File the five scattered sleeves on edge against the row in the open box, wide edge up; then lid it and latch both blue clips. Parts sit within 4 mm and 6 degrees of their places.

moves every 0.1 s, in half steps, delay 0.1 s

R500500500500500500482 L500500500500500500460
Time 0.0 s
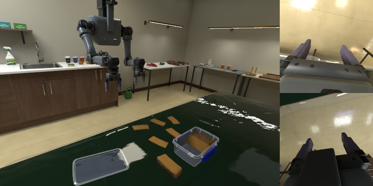C520 R453594512500600500422500438094e397545583 L503605608500600500578500562094e466564690

R506490500494496497500 L507490496496502496460
R517476500484492493500 L517474488489506489460
R535452501469484489500 L534448477480514475500
R552424503452474484500 L550418462468522461500
R567402503437468481500 L563396452462526453460
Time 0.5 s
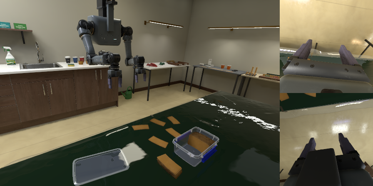C520 R457588512505599487426495433076e395548585 L506599605510599491581497558087e470564693

R571392505432466484500 L568386449461526445460
R569394506432468487500 L566386449464524445460
R567402509438472490500 L557394455469522448468
R558412512445474494500 L549402458472520451500
R553426520453468499500 L545410462477520455500
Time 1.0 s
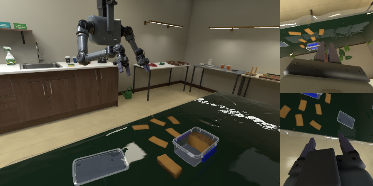C520 R477558515530570435446456428076e377546574 L524567591550572452585468542012e501554704

R550438532460462503500 L540416467481520456500e627376495
R550444546465456508500 L532416473485524455500e596382487
R558446567466440515500 L521404473494538449500e568400502
R567448589464426520500 L508396472500550442500
R570448601456422519500 L497396472505556438500
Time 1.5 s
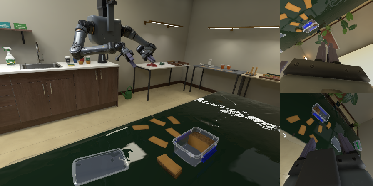C520 R492542528557549434484428433076e372531558 L533541583558538428573436525012e533522704

R564450601455424518500 L488396472506556433500
R552460595459432522500 L487394473503552431500
R538474587468444527500e538474489 L488402478502546432500
R518492565482460536500e555480498 L491428486505538446500
R499508544494476541500e571470499 L493454490509530459500
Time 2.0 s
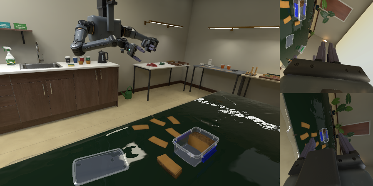C520 R506532555581546462535412468076e376524553 L531514576534513407525403496012e540506712

R489514537498484542500e579446493 L496466493511528463500
R485514536501484545500e583420489 L496480499518528467500
R484516537504484548500e583404492 L497494503528528471500
R482518538504484551500e579378493 L499504507534530474500
R477520544507480556500e572346497 L497508511536536471500
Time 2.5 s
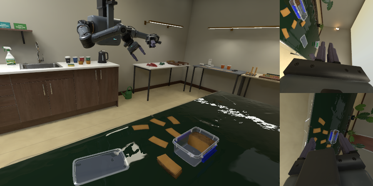C520 R502536566561575475573434480076e396508552 L529508575513522403490403476012e542495716

R473520549510476562500e569338512 L497510514539542468500
R470518551514472563500 L497510517542548468500
R468518556518468565500e577382561 L496510518542552468500
R474514550519472555500e568404565 L497508517534548474500
R481506534513480538500e550444554 L497506511522536483500
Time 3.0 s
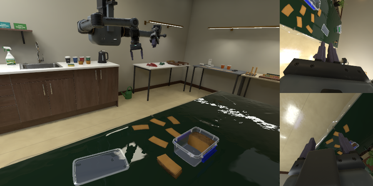C520 R495542579513599494599487499076e416470558 L528511580485556418449425458012e544484711

R488504521507488521500e529476533 L496506507513520490500
hold
R500500503501500501500
hold
hold
L500500500 B502500501
